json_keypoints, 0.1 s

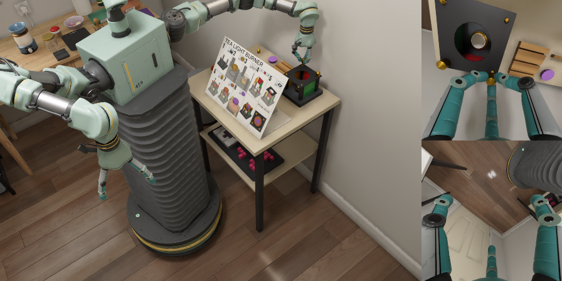R 389 -345 392, 0 0 -100, 0 100 0, 142, tips 0 -82 147, 71 41 147, -71 41 147. L 362 693 149, 0 0 -100, -88 -48 0, 13, tips 0 14 146, 14 -8 146, -12 -7 146. Base. Camera 1050 -594 1235, -49 45 -75, 75 65 -10
{"right": {"points": [389.0, -345.6, 511.8, 388.7, -426.5, 391.7, 388.7, -264.4, 391.9], "thumb": [0.0, -81.8, 146.7], "index": [70.7, 40.8, 146.7], "middle": [-70.6, 40.9, 146.7]}, "left": {"points": [361.6, 693.6, 268.8, 347.2, 685.1, 148.8, 376.4, 701.2, 148.8], "thumb": [0.0, 14.0, 146.0], "index": [14.0, -7.5, 146.1], "middle": [-12.1, -7.3, 146.2]}, "base": [0.0, 0.0, 0.000]}

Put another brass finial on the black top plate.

{"right": {"points": [389.5, -345.3, 511.8, 389.1, -426.3, 391.7, 389.0, -264.2, 391.9]}, "left": {"points": [361.9, 692.1, 262.9, 352.5, 688.0, 142.9, 370.2, 697.7, 142.9], "thumb": [0.0, 2.7, 140.2], "index": [-1.6, 1.2, 137.2], "middle": [2.8, 0.9, 137.2]}}
